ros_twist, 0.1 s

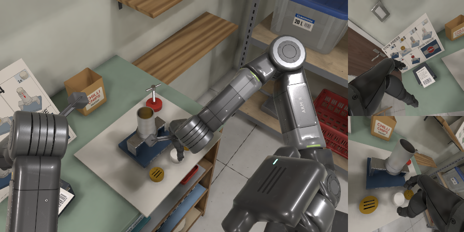R 449 -242 71, 0 0 -100, 64 -77 0, 61, tips 15 9 124, 24 85 126, 6 85 125, -10 40 66, -22 39 59. L 601 91 298, 0 0 -100, -100 0 0, 96, tips 15 12 123, 21 -106 124, 4 -106 125, -13 -107 122, -28 -104 102. Base. Camera 199 254 858, 31 -58 -76, -87 -49 2

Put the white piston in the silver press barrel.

right_twist: {linear: {x: 0.002, y: 0.000, z: -0.063}, angular: {x: 0.00, y: 0.00, z: 0.00}}
right_gripper: {position: 0.054}
right_thumb: {thumb_x: 0.005, thumb_y: 0.042, thumb_z: 0.000}
right_index: {index_x: 0.000, index_y: -0.016, index_z: 0.000}
right_middle: {middle_x: 0.000, middle_y: -0.012, middle_z: 0.000}
right_ring: {ring_x: 0.000, ring_y: 0.000, ring_z: 0.000}
right_little: {little_x: 0.000, little_y: 0.000, little_z: 0.000}
left_twist: {linear: {x: 0.000, y: 0.000, z: 0.000}, angular: {x: 0.00, y: 0.00, z: 0.00}}
left_gripper: {position: 0.096}
left_thumb: {thumb_x: 0.000, thumb_y: 0.000, thumb_z: 0.000}
left_index: {index_x: 0.000, index_y: 0.000, index_z: 0.000}
left_middle: {middle_x: 0.000, middle_y: 0.000, middle_z: 0.000}
left_ring: {ring_x: 0.000, ring_y: 0.000, ring_z: 0.000}
left_little: {little_x: 0.000, little_y: 0.000, little_z: 0.000}
cmd_vel: {linear: {x: 0.000, y: 0.000}, angular: {z: 0.00}}
